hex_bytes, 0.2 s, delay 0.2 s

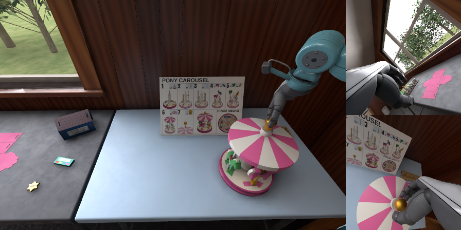R 306 344 362, -21 91 -35, 49 41 77, 42, tips 15 18 124, 22 75 126, 4 75 125. L -573 386 43, -50 76 41, 59 65 -49, 38, tips 15 -20 125, 21 -74 126, 4 -74 126. Base. Head -22 41. Camera 643, 0 66 75, 100 0 0

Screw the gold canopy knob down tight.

8077FA7FB7FE5EB35590F8008008008008008008008008008008008008008008009A3800800800800800800800800800800800800800800
